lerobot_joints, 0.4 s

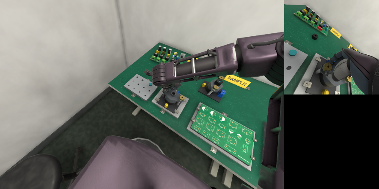R joints 113 -1 -118 112 73 -80 135, 430 68 844, 0 0 -100, 94 -34 0, 11, tips 13 26 104, 20 55 105, 5 44 101, -9 36 47, -18 35 42. Torso joints 543. Base. Camera 110 33 1250, 47 28 -84, 51 -86 0
{"j1.pos": 112.9, "j2.pos": -1.3, "j3.pos": -118.1, "j4.pos": 112.0, "j5.pos": 73.0, "j6.pos": -80.3, "j7.pos": 134.7, "grip.pos": 13, "thumb_x.pos": 13.4, "thumb_y.pos": 26.2, "thumb_z.pos": 103.8, "index_x.pos": 19.8, "index_y.pos": 54.8, "index_z.pos": 105.2, "middle_x.pos": 4.6, "middle_y.pos": 44.3, "middle_z.pos": 100.8, "ring_x.pos": -8.7, "ring_y.pos": 36.1, "ring_z.pos": 47.1, "little_x.pos": -18.5, "little_y.pos": 34.8, "little_z.pos": 42.4, "t1.pos": 542.8, "forward.pos": 0.0, "left.pos": 0.0, "turn_left.pos": 0.0}

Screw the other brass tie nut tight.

{"j1.pos": 112.8, "j2.pos": -1.4, "j3.pos": -118.0, "j4.pos": 111.7, "j5.pos": 73.0, "j6.pos": -80.2, "j7.pos": 134.6, "grip.pos": 40, "thumb_x.pos": 13.9, "thumb_y.pos": 16.0, "thumb_z.pos": 104.0, "index_x.pos": 19.8, "index_y.pos": 63.9, "index_z.pos": 104.8, "middle_x.pos": 4.5, "middle_y.pos": 61.2, "middle_z.pos": 104.0, "ring_x.pos": -8.7, "ring_y.pos": 36.1, "ring_z.pos": 49.1, "little_x.pos": -18.0, "little_y.pos": 33.8, "little_z.pos": 44.9, "t1.pos": 542.8, "forward.pos": 0.2, "left.pos": 0.0, "turn_left.pos": 0.0}
